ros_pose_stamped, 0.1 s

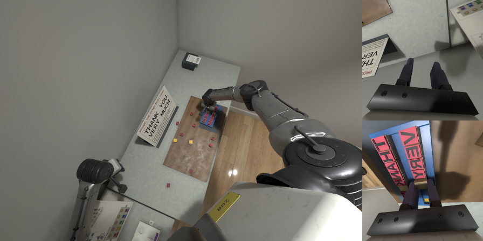R 411 -475 51, -16 -5 -99, 89 42 -16, 23. L 400 190 298, 0 0 -100, 0 100 0, 40. Base. Head -40 69. Camera 203 -36 965, 28 -23 -93, -64 -77 0
right_pose: {position: {x: 0.4107, y: -0.4749, z: 0.0508}, orientation: {x: -0.535, y: -0.841, z: 0.062, w: 0.053}}
right_gripper: {position: 0.0227}
left_pose: {position: {x: 0.3996, y: 0.1898, z: 0.2976}, orientation: {x: 0.000, y: 1.000, z: 0.001, w: 0.000}}
left_gripper: {position: 0.0403}
base: {forward: 0.0000, left: 0.0000, turn_left: 0.000}
head: {pan: -0.694, tilt: 1.199}

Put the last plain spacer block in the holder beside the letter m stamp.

right_pose: {position: {x: 0.4119, y: -0.4734, z: 0.0488}, orientation: {x: -0.535, y: -0.841, z: 0.062, w: 0.052}}
right_gripper: {position: 0.0000}
left_pose: {position: {x: 0.3997, y: 0.1898, z: 0.2976}, orientation: {x: 0.000, y: 1.000, z: 0.000, w: 0.000}}
base: {forward: 0.0000, left: 0.0001, turn_left: 0.000}
